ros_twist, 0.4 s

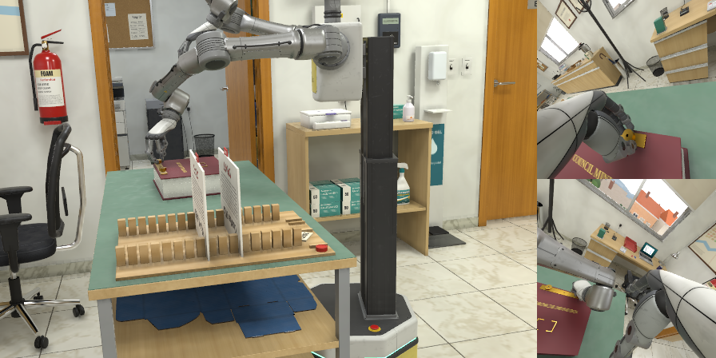R 557 76 1283, 0 0 -100, 100 0 0, 104, tips 9 -10 133, 25 112 135, 7 113 135, -11 113 131. L 706 208 947, 0 0 -100, -52 -86 0, 16, tips 16 -34 134, 25 -66 135, 6 -67 135, -11 -44 64. Base. Camera 211 2231 1333, 5 -97 -23, -100 -4 -3

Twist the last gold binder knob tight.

right_twist: {linear: {x: 0.000, y: 0.002, z: 0.000}, angular: {x: 0.00, y: 0.00, z: 0.00}}
right_gripper: {position: 0.104}
right_thumb: {thumb_x: 0.000, thumb_y: 0.000, thumb_z: 0.000}
right_index: {index_x: 0.000, index_y: 0.000, index_z: 0.000}
right_middle: {middle_x: 0.000, middle_y: 0.000, middle_z: 0.000}
right_ring: {ring_x: 0.000, ring_y: 0.000, ring_z: 0.000}
left_twist: {linear: {x: -0.004, y: 0.001, z: -0.003}, angular: {x: -0.02, y: -0.01, z: -2.17}}
left_gripper: {position: 0.002}
left_thumb: {thumb_x: -0.002, thumb_y: -0.001, thumb_z: 0.000}
left_index: {index_x: 0.000, index_y: 0.000, index_z: 0.000}
left_middle: {middle_x: 0.000, middle_y: 0.000, middle_z: 0.000}
left_ring: {ring_x: 0.000, ring_y: -0.003, ring_z: -0.007}
cmd_vel: {linear: {x: 0.000, y: 0.000}, angular: {z: 0.000}}
